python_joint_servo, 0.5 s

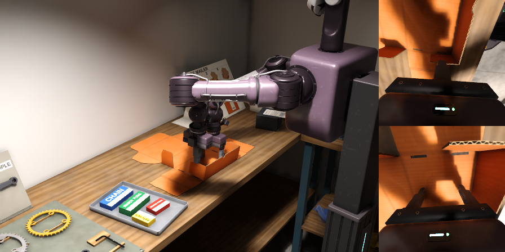R joints 77 -6 -111 51 -66 2 53, 517 35 865, 0 0 -100, -99 -11 0, 84. L joints 88 42 -110 101 -69 -6 65, 459 190 937, 2 0 -100, -99 -13 -2, 0. Torso joints 834. Base. Camera -602 1311 1770, 64 -65 -41, -71 -70 1
right.servo_j([1.347, -0.102, -1.945, 0.882, -1.158, 0.042, 0.920])
right.gripper.move(0.084)
left.servo_j([1.541, 0.740, -1.912, 1.755, -1.205, -0.105, 1.135])
left.gripper.move(0.000)
torso.move(0.834)
base.move(0.000, 0.000, 0.000)

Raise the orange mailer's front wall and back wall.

right.servo_j([1.334, -0.103, -1.956, 0.875, -1.145, 0.037, 0.913])
right.gripper.move(0.085)
left.servo_j([1.519, 0.695, -1.811, 1.565, -1.224, -0.127, 1.515])
torso.move(0.833)
